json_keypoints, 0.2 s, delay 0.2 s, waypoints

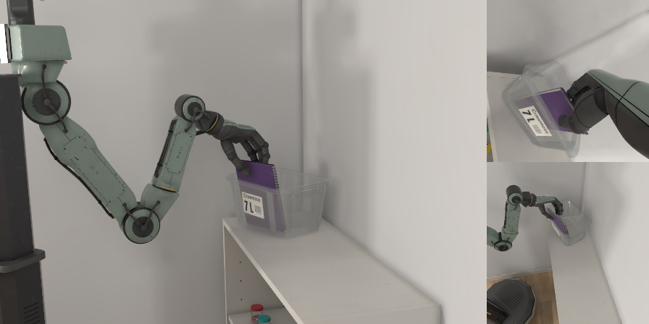R 532 -328 190, 12 -46 -88, 97 -12 20, 30, tips 19 30 148, 28 80 150, 5 78 150, -16 77 145. Camera -999 -1254 543, 83 52 -18, 52 -85 -3
{"arm": {"points": [517.0, -273.2, 295.8, 507.6, -324.9, 185.2, 555.8, -330.8, 194.9], "thumb": [19.2, 30.1, 148.3], "index": [28.4, 79.5, 149.6], "middle": [5.1, 77.9, 149.6], "ring": [-16.2, 77.4, 145.3]}}

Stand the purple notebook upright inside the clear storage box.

{"arm": {"points": [516.3, -272.9, 297.1, 506.6, -324.8, 186.4, 555.8, -330.7, 196.4], "thumb": [19.2, 30.2, 148.8], "index": [27.5, 81.8, 149.5], "middle": [5.1, 81.8, 149.6], "ring": [-16.2, 82.7, 145.3]}}
